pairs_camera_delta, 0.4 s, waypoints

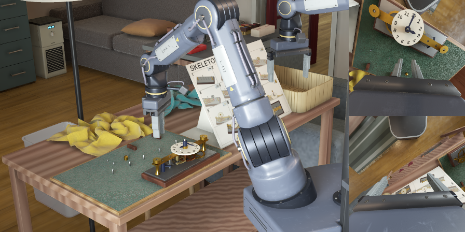R 362 -128 1846, 4 93 37, -96 14 -25, 110. L -48 48 1796, 4 93 37, -36 36 -86, 24. Base. Camera 1632, -4 -93 -37

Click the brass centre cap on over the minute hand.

R: position x=+0 y=+0 z=+0 | L: position x=-110 y=+40 z=+51 rotation rx=+0.2 ry=+0.9 rz=+0.6 | base forward=+0 left=+0 turn_left=+0.0
